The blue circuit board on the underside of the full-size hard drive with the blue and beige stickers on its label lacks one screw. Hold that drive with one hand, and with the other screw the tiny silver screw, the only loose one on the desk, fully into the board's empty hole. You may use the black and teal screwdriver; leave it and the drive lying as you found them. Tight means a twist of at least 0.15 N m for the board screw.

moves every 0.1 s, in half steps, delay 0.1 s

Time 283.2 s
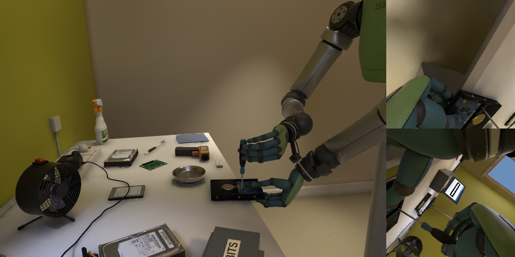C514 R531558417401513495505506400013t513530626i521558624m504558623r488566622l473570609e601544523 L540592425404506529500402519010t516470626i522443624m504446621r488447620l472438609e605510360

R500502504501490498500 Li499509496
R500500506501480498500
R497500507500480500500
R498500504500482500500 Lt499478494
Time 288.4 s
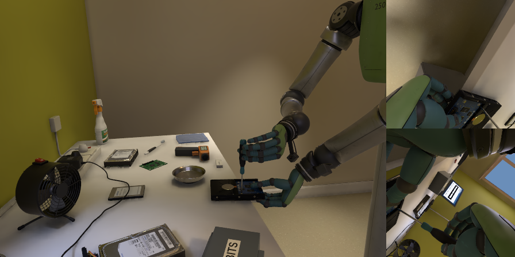C514 R531558417401512493508506401013t513530626i521558624m504558623r488566622l473570609e601543525 L540592425404506529500402518010t516470626i522443624m504446621r488447620l472438609e605510360

hold
R499506502501502498500
hold
hold
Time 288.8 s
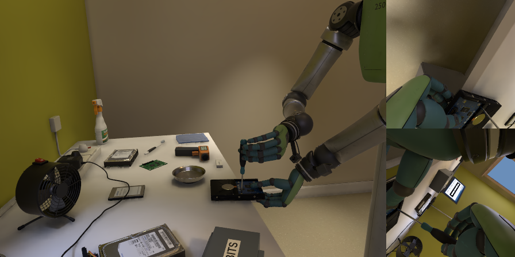C514 R531558417401513495505506400013t513530626i521558624m504558623r488566622l473570609e602544523 L540592425404506529500402518010t516470626i522443624m504446621r488447620l472438609e605510360

R498502504500490500500
R498500506500480500500
R497500507501480498500
R498500504501484498500
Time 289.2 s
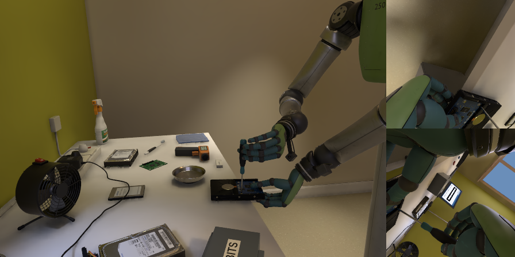C514 R531558417402513486515506401013t514530626i521558624m504558623r488566622l473570609e600542527 L540592425404506529500402519010t516470626i522443624m504446621r488447620l472438609e605510360

R498500504500478500500
R497500507500470500500
R494500508500464500500
R494500508500462500500
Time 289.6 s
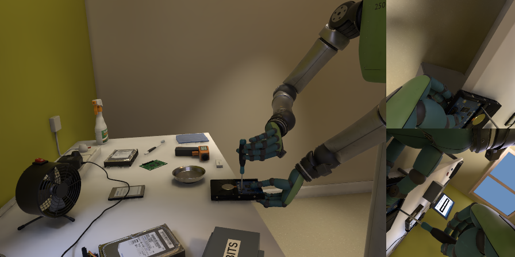C514 R531558418406513467534506406013t514530626i521558624m504558623r488566622l473570609e595537533 L540592425404506529500402518010t516470626i522443624m504446621r488447620l472438609e605510360

R494500508500462500500
R494500508501462498500
R492498508501462498500
R493498506500462500500
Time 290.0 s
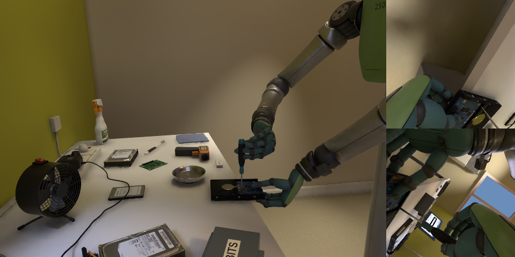C514 R531558418420513442559506420013t514531626i521559625m504558624r488566622l473570609e590530539 L540592425404506529500402518010t516470626i522443624m504446621r488447620l472438609e605510360

R495500507500460500500
R495500507500462500500e480488485
R494500504500462500500
R494500504501462498500
